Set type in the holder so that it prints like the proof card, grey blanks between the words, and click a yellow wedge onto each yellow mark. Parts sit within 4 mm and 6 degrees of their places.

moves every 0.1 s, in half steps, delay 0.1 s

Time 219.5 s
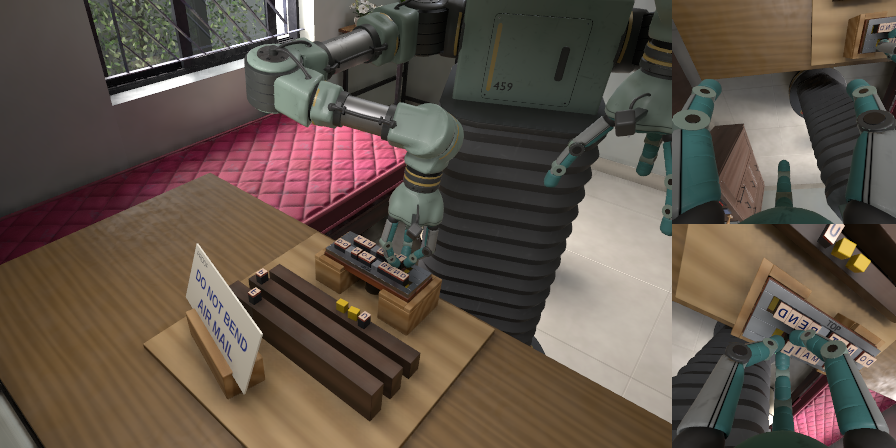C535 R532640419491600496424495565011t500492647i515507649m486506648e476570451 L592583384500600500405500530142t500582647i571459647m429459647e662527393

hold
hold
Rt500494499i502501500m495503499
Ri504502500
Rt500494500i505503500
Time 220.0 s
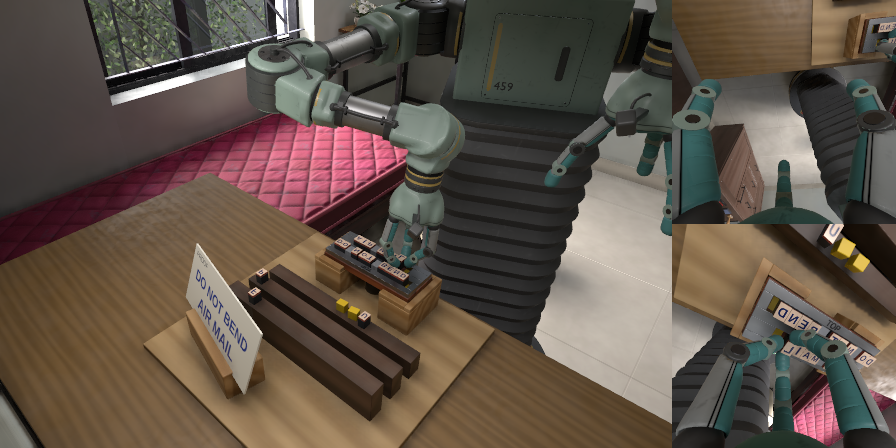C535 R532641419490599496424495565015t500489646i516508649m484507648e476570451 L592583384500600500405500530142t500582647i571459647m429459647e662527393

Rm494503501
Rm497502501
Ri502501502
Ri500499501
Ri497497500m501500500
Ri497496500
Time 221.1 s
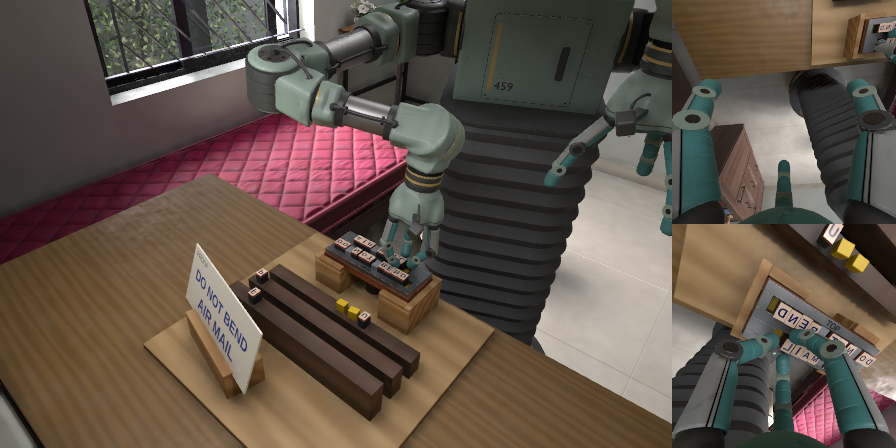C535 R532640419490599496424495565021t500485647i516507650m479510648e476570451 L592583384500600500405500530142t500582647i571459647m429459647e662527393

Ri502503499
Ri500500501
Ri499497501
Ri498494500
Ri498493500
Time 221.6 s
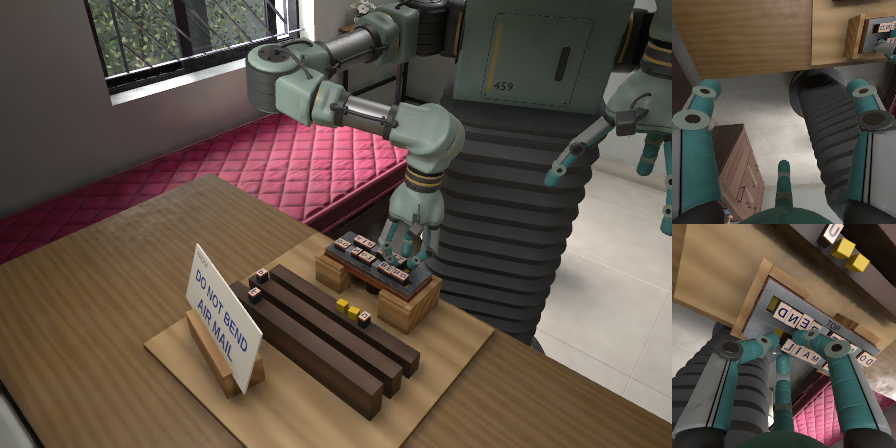C535 R532640419490599496424495565022t500485647i517510649m479510648e476570451 L592583384500600500405500530142t500582647i571459647m429459647e662527393

Ri499498500
Ri500503500
Ri501507500
R500490500i501508499
R497478497i501503500
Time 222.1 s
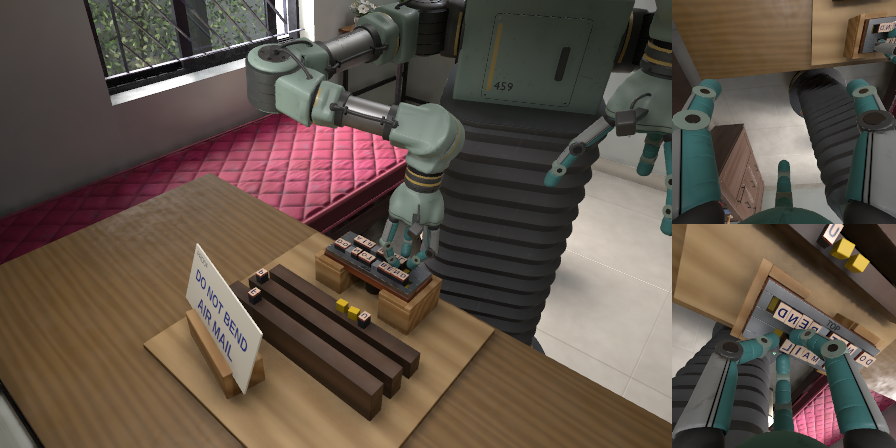C535 R532640419490599496424495565021t500485647i516508649m479510648e476570451 L592583384500600500405500530142t500582647i571459647m429459647e662527393

R492470492497518497500i501499500
R487474490494546493500i501498499m500501499
R481482488489574489500
R477488483486592487500m499502499
R474492480482602490500i501501499
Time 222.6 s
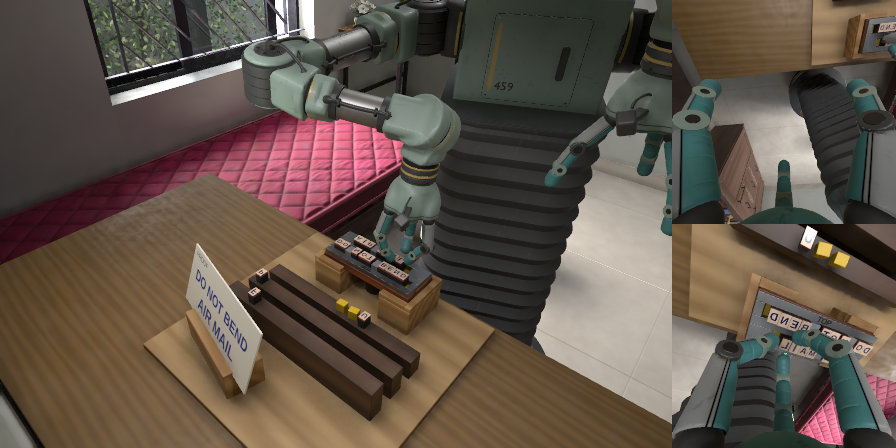C535 R530636417492600495441500581022t500485647i517510648m480511647e474569454 L592583384500600500405500530142t500582647i571459647m429459647e662527393

R472494479480604491500
R473496477478606495500
R473498477477606497500
R473498477478606501500
R473500476478604506500e515504480
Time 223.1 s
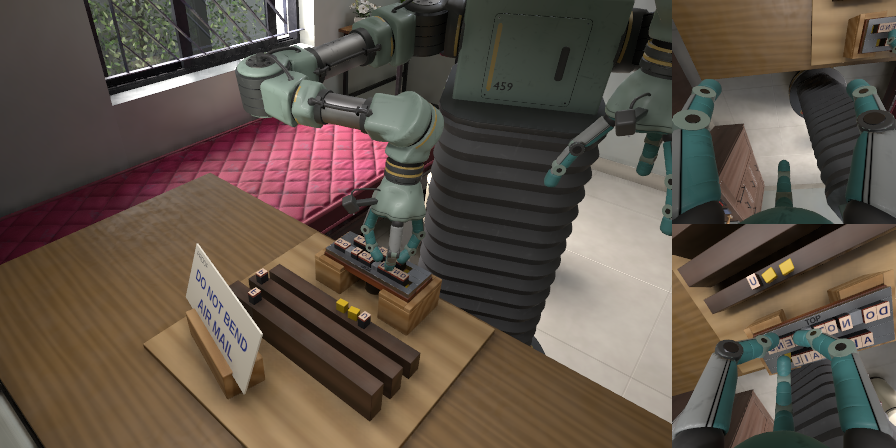C535 R523635411491599486516515597024t500485647i518511647m479512647e471576459 L592583384500600500405500530142t500582647i571459647m429459647e662527393

R473502476481604509500e521480466
R474502474482604512500e529456452
R474502474483606514500e538442442
R472504473486606518500e546444437
R472508473490606519500e554452436
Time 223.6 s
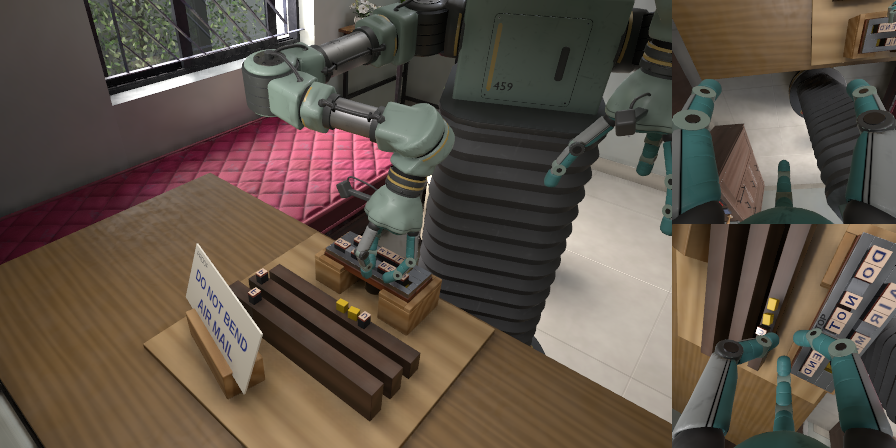C535 R517636405472595486579531553024t500485647i518511647m479512647e475571452 L592583384500600500405500530142t500582647i571459647m429459647e662527393

R472508473491606520500e559474438
R474512474495602522500
R476514475498596521500e559506449
R480520481501582518500e556512455
R484524487501564513500
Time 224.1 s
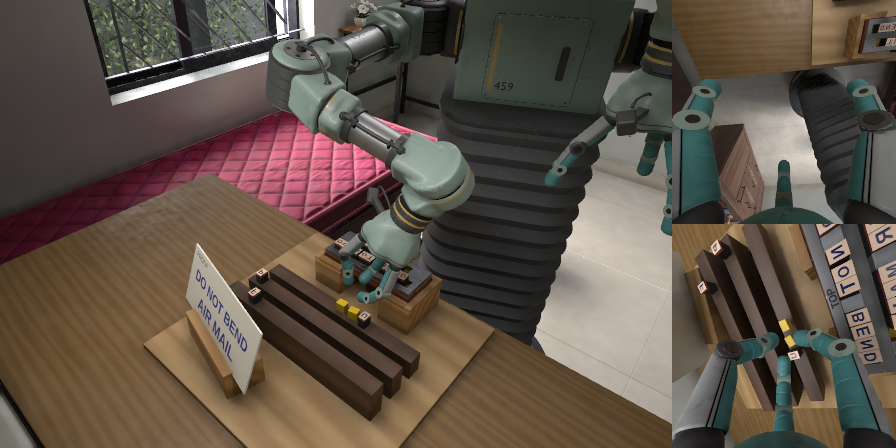C535 R510639400455589511587546482024t500485647i518511647m479512647e487565439 L592583384500600500405500530142t500582647i571459647m429459647e662527393

R489524491501542509500
R494526498
R497518501
R499508502500500500500
hold
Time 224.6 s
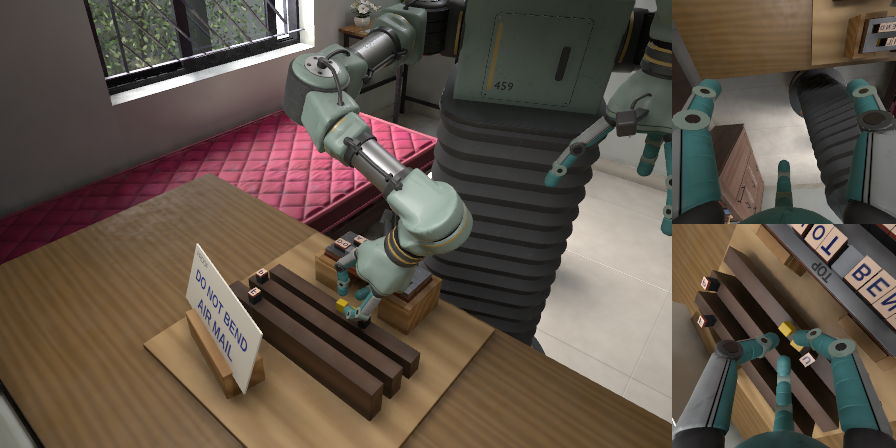C535 R507644398455586526574552456024t500485647i518511647m479512647e493569435 L592583384500600500405500530142t500582647i571459647m429459647e662527393

hold
hold
R501508503t500496500i498499500m505497500
R501518503
R501524503
R502522501
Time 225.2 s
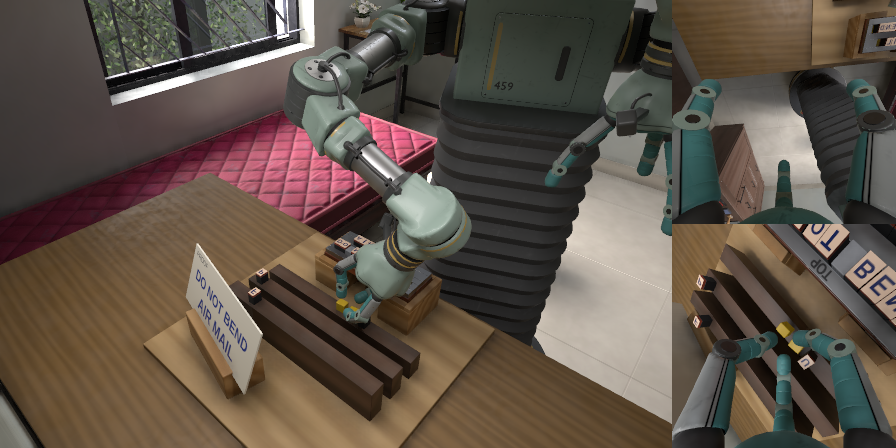C535 R507647398456586526574552457023t500482647i517510647m482510647e494571435 L592583384500600500405500530142t500582647i571459647m429459647e662527393

R502516501
R501510503
R499504502
hold
hold
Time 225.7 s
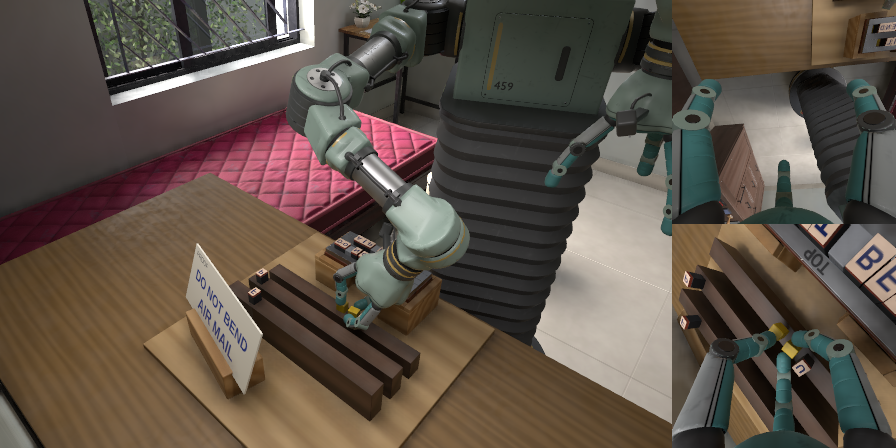C535 R507650398455586526574552457022t500481647i516510647m483509647e494574435 L592583384500600500405500530142t500582647i571459647m429459647e662527393

hold
Ri496497500m504498500
Ri495497500m505497500
Ri495497500m505497500
Ri494497499m506497499
Ri493497498m507497498
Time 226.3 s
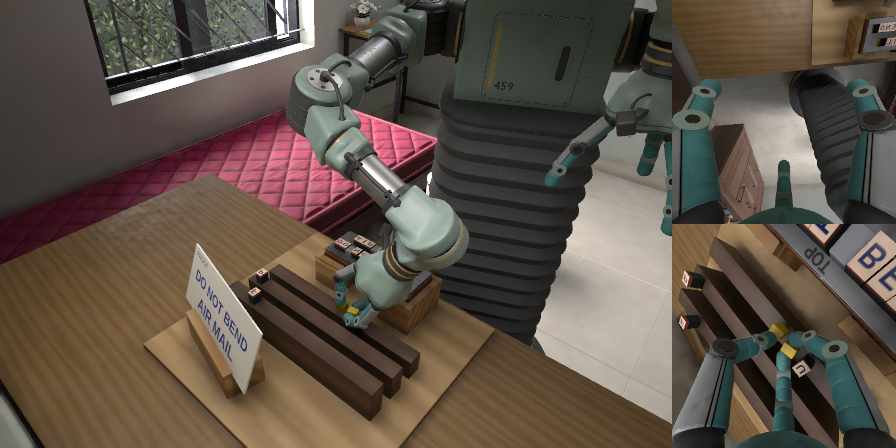C535 R507651397455586526574552457017t500481647i513507648m486507647e494574435 L592583384500600500405500530142t500582647i571459647m429459647e662527393

Ri492497497m508497497
Rm508498497
Ri493499497m507499497
hold
Rm507500498
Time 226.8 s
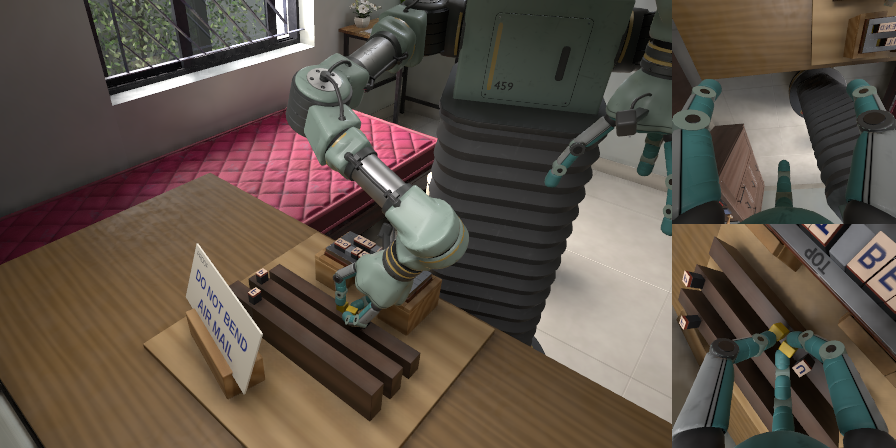C535 R507651397455586526574552457015t500481646i513505648m487505648e494574435 L592583384500600500405500530142t500582647i571459647m429459647e662527393

hold
hold
R501484503
R501468503
R498438499
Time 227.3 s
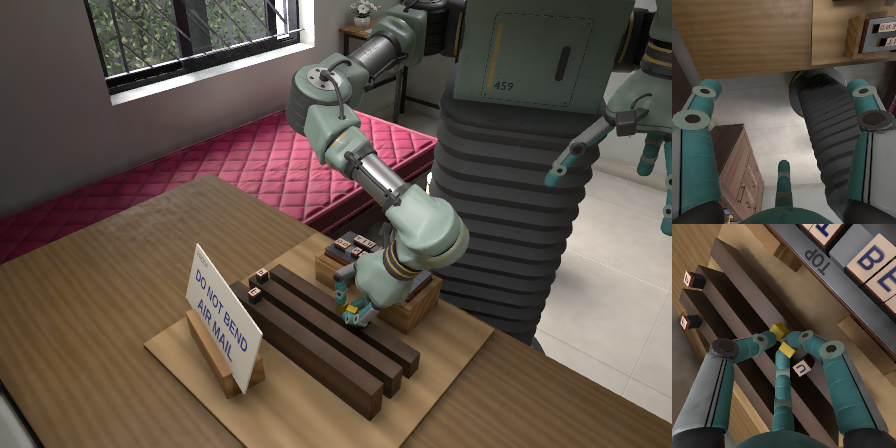C535 R507650398455586526574552457015t500481646i512505648m487506648e494573435 L592583384500600500405500530142t500582647i571459647m429459647e662527393

R493418495498498499500
R478406480498494499500
R464416467499490497500
R458468460499488497500
R461524464499490497500
